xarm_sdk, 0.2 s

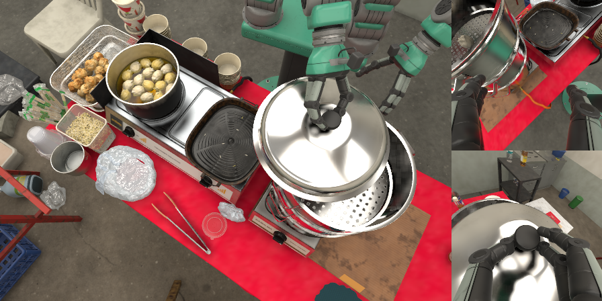R 732 151 583, 69 40 -61, 66 -70 29, 17, tips 0 -17 145, 12 24 146, -12 9 147. L 497 258 413, 48 -34 -81, -80 -54 -25, 126, tips 0 75 145, 12 -74 147, -12 -74 147. Camera 1058 78 1135, -31 -17 -94, -40 92 -4
right.set_servo_cartesian([732.3, 151.2, 583.3, 154.8, -47.6, 62.6])
right.set_gripper_position(117)
right.move_thumb(0.0, -17.5, 144.9)
right.move_index(11.5, 24.3, 145.7)
right.move_middle(-11.5, 9.5, 146.9)
left.set_servo_cartesian([497.2, 258.2, 413.3, -163.1, -32.3, -65.1])
left.set_gripper_position(850)
left.move_thumb(0.0, 75.2, 145.4)
left.move_index(11.5, -74.1, 146.5)
left.move_middle(-11.5, -74.1, 146.5)

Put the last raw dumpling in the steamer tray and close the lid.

right.set_servo_cartesian([739.7, 194.4, 578.5, 154.1, -48.6, 65.6])
right.set_gripper_position(13)
right.move_thumb(0.0, -6.2, 140.4)
right.move_index(11.5, 17.3, 143.8)
right.move_middle(-11.5, 0.4, 143.6)
left.set_servo_cartesian([497.1, 258.2, 413.3, -163.2, -32.4, -65.2])
